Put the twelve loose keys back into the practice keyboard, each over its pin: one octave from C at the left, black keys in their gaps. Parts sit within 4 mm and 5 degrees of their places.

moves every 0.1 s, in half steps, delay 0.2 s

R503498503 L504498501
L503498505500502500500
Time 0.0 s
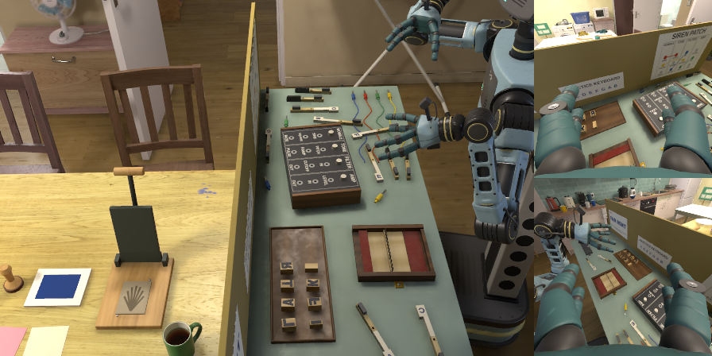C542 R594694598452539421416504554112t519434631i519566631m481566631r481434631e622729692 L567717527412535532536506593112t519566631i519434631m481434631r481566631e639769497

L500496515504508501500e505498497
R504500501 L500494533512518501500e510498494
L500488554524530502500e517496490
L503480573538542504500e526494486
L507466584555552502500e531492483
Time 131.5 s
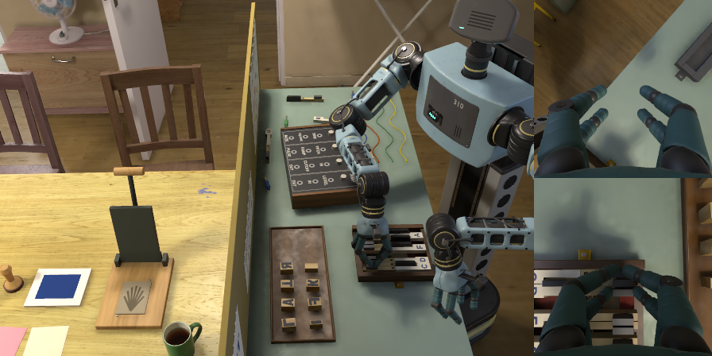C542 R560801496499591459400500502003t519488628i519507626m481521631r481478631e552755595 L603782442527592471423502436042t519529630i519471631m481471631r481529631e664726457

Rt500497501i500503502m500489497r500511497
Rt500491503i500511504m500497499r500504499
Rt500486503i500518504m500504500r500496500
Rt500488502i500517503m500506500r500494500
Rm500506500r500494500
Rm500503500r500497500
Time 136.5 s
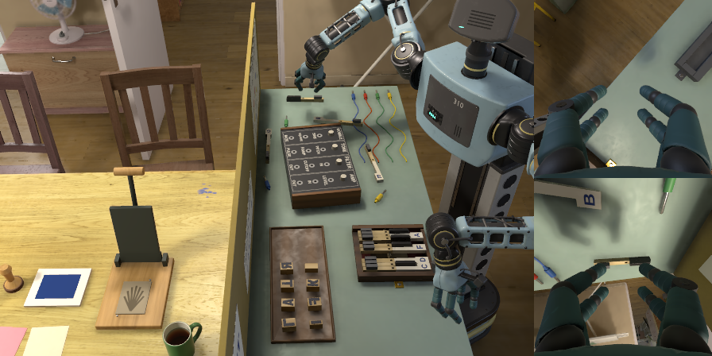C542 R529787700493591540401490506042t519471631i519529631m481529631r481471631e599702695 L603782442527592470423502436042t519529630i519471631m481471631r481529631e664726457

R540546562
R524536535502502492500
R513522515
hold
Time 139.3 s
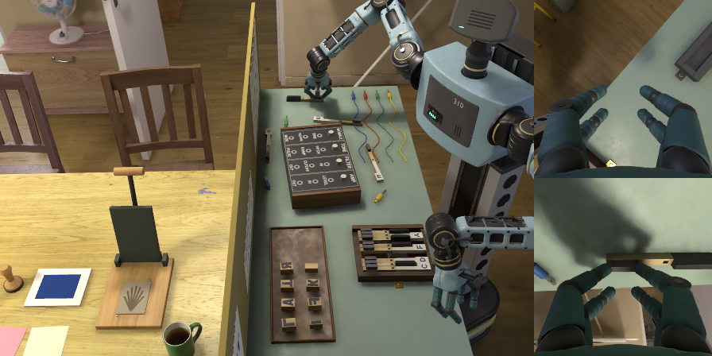C542 R538805716504591542400500510027t519479631i519522631m481517629r481484629e594706696 L602782442527592470423502436042t519529630i519471631m481471631r481529631e664726457

R503498501
R503492501r500503499
R503484501m500499500
R503474501
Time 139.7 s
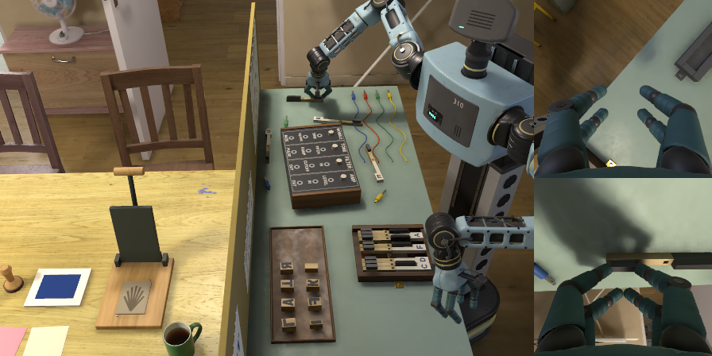C542 R538805716504591542400500510026t519479631i519522631m481508627r481493627e594706696 L602782442527592470423502436042t519529630i519471631m481471631r481529631e664726457

R503466501
R502462499
R502466499
R502476499
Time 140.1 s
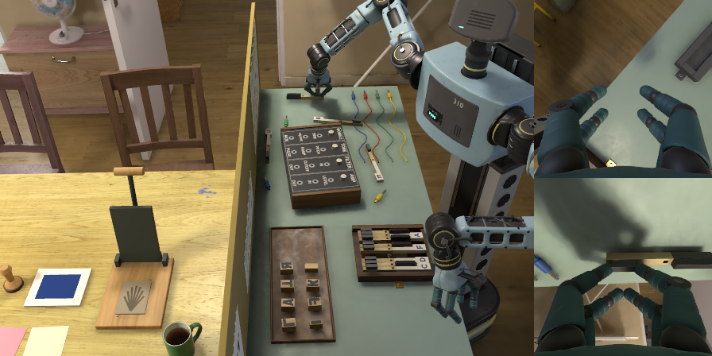C542 R539801716504591542400500509026t519480631i519522631m481508627r481493627e597704695 L602782442527592470423502436042t519529630i519471631m481471631r481529631e664726457

hold
hold
hold
hold
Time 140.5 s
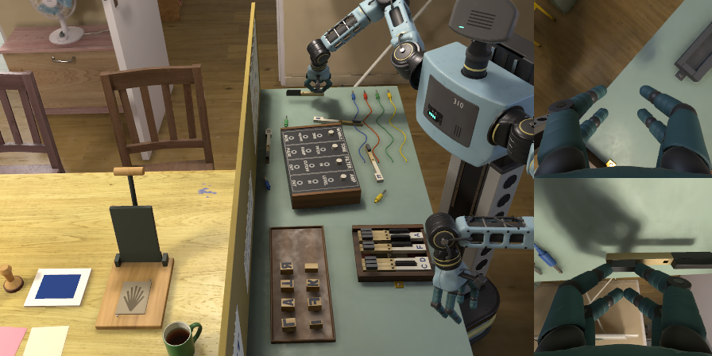C542 R538798716504591542400500510026t519480631i519522631m481508627r481493627e598703695 L602782442527592470423502436042t519529630i519471631m481471631r481529631e664726457

R502490499500498500500
R499480496500496500500
R489462481501488502500
R476446461501478502500
R458438427498460501500e511492498
R442436397500446500500e500498500
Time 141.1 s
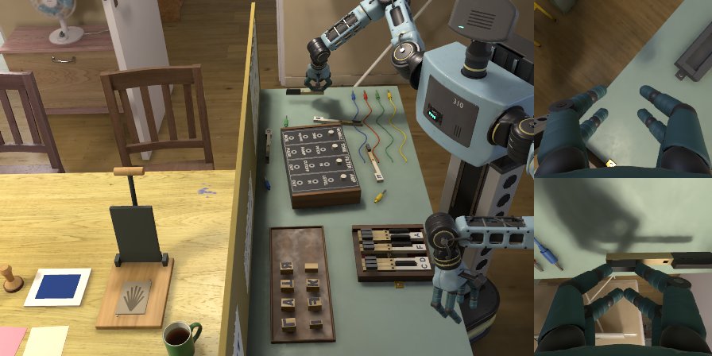C542 R537794714503591542400500506026t519480631i519522631m481508627r481493627e600701695 L602782442527592470423502436042t519529630i519471631m481471631r481529631e664726457

R431450370500434500500e485508503
R427464354500428500500
R430480344498426501500
R434490339498424501500
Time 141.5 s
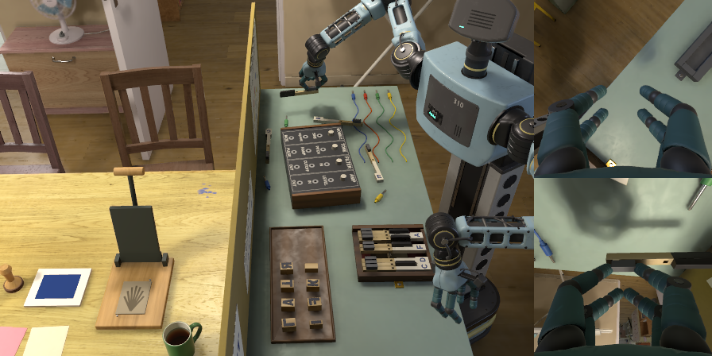C542 R528785698491591541403500477026t519480631i519522631m481508627r481493627e598702695 L603782442527592470423502436042t519529630i519471631m481471631r481529631e664726457

R441496335498426501500
R448498332498426501500
R456500329498428501500
R462500327498428501500
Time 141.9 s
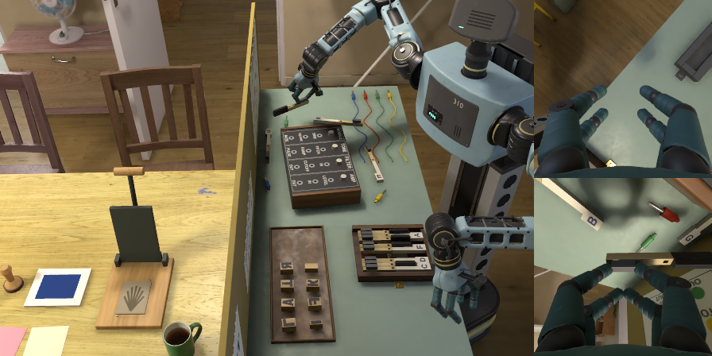C542 R517784673476591534419501441026t519480631i519522631m481508627r481493627e587707695 L602782442527592470423502436042t519529630i519471631m481471631r481529631e664726457

R471500326498430501500
R478500326498432501500
R485500326498432501500
R493500323498432501500
